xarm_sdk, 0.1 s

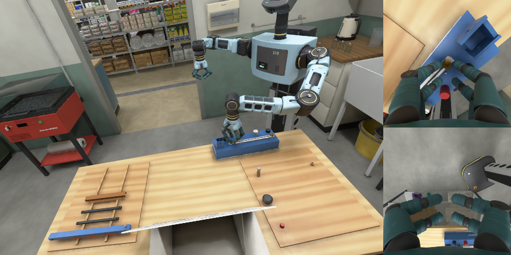R 362 -341 234, 0 0 -100, -87 50 0, 13, tips 19 -15 109, 19 14 109, -19 15 109, -19 -15 109. L 538 119 93, 0 0 -100, 21 -98 0, 20, tips 19 18 131, 19 -18 131, -19 -17 131, -19 17 131. Base. Camera 1083 678 770, -39 -70 -60, -81 57 -14
right.set_servo_cartesian([362.3, -340.7, 234.3, -180.0, 0.1, -120.0])
right.set_gripper_position(96)
right.move_thumb(18.6, -14.7, 108.9)
right.move_index(18.6, 14.1, 108.8)
right.move_middle(-18.6, 14.8, 108.8)
right.move_ring(-18.6, -14.8, 108.7)
left.set_servo_cartesian([538.3, 119.1, 93.3, 179.8, -0.1, 11.8])
left.set_gripper_position(154)
left.move_thumb(19.0, 18.4, 131.3)
left.move_index(18.6, -18.1, 131.0)
left.move_middle(-18.6, -16.9, 130.8)
left.move_ring(-18.6, 17.0, 130.7)
base.move(0.0, 0.0, 0.0)

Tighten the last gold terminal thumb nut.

right.set_servo_cartesian([362.3, -340.7, 234.4, -180.0, 0.0, -120.0])
right.set_gripper_position(95)
right.move_thumb(18.6, -14.1, 108.8)
right.move_index(18.6, 14.2, 108.8)
right.move_middle(-18.6, 14.0, 108.4)
right.move_ring(-18.6, -14.4, 108.3)
left.set_servo_cartesian([538.6, 116.5, 93.4, 180.0, -0.1, 21.0])
left.set_gripper_position(152)
left.move_thumb(19.0, 18.4, 131.4)
left.move_index(18.6, -18.2, 130.9)
left.move_middle(-18.6, -18.9, 130.8)
left.move_ring(-18.6, 18.0, 131.1)
base.move(-0.1, 0.0, 0.0)
